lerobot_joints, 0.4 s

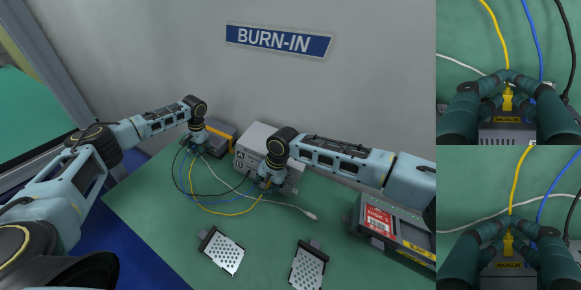R joints 91 11 -108 77 97 -74 -13, 488 -9 53, -2 1 -100, 22 98 0, 0, tips 19 -2 130, 19 7 132, -19 11 131, -19 -12 131. L joints 71 42 -74 70 76 -89 -75, 559 291 53, -2 0 -100, 20 98 0, 0, tips 19 2 131, 19 -7 132, -19 -13 130, -19 11 130. Torso joints 721. Base. Camera 126 32 576, 67 26 -69, 37 -93 0
{"right_j1.pos": 91.4, "right_j2.pos": 11.3, "right_j3.pos": -107.8, "right_j4.pos": 77.1, "right_j5.pos": 96.9, "right_j6.pos": -73.6, "right_j7.pos": -12.9, "right_grip.pos": 0, "right_thumb_x.pos": 18.8, "right_thumb_y.pos": -1.5, "right_thumb_z.pos": 129.7, "right_index_x.pos": 18.6, "right_index_y.pos": 6.8, "right_index_z.pos": 131.8, "right_middle_x.pos": -18.6, "right_middle_y.pos": 11.5, "right_middle_z.pos": 130.7, "right_ring_x.pos": -18.6, "right_ring_y.pos": -12.1, "right_ring_z.pos": 131.1, "left_j1.pos": 70.6, "left_j2.pos": 42.3, "left_j3.pos": -74.3, "left_j4.pos": 70.5, "left_j5.pos": 76.2, "left_j6.pos": -88.9, "left_j7.pos": -75.2, "left_grip.pos": 0, "left_thumb_x.pos": 18.9, "left_thumb_y.pos": 2.2, "left_thumb_z.pos": 131.3, "left_index_x.pos": 18.6, "left_index_y.pos": -6.5, "left_index_z.pos": 132.0, "left_middle_x.pos": -18.6, "left_middle_y.pos": -12.8, "left_middle_z.pos": 129.8, "left_ring_x.pos": -18.6, "left_ring_y.pos": 10.9, "left_ring_z.pos": 130.4, "t1.pos": 721.3, "forward.pos": 0.0, "left.pos": 0.0, "turn_left.pos": 0.0}

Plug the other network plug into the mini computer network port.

{"right_j1.pos": 90.4, "right_j2.pos": 10.1, "right_j3.pos": -107.3, "right_j4.pos": 71.9, "right_j5.pos": 97.2, "right_j6.pos": -74.0, "right_j7.pos": -16.7, "right_grip.pos": 0, "right_thumb_x.pos": 18.6, "right_thumb_y.pos": 32.3, "right_thumb_z.pos": 100.8, "right_index_x.pos": 18.6, "right_index_y.pos": -41.7, "right_index_z.pos": 78.2, "right_middle_x.pos": -18.6, "right_middle_y.pos": -36.1, "right_middle_z.pos": 84.0, "right_ring_x.pos": -18.6, "right_ring_y.pos": 36.5, "right_ring_z.pos": 83.3, "left_j1.pos": 71.6, "left_j2.pos": 38.2, "left_j3.pos": -74.4, "left_j4.pos": 64.2, "left_j5.pos": 75.5, "left_j6.pos": -88.5, "left_j7.pos": -77.4, "left_grip.pos": 0, "left_thumb_x.pos": 18.6, "left_thumb_y.pos": -34.8, "left_thumb_z.pos": 97.8, "left_index_x.pos": 18.6, "left_index_y.pos": 42.0, "left_index_z.pos": 78.3, "left_middle_x.pos": -18.6, "left_middle_y.pos": 33.7, "left_middle_z.pos": 85.4, "left_ring_x.pos": -18.6, "left_ring_y.pos": -35.6, "left_ring_z.pos": 83.9, "t1.pos": 721.3, "forward.pos": 0.0, "left.pos": 0.0, "turn_left.pos": 0.0}
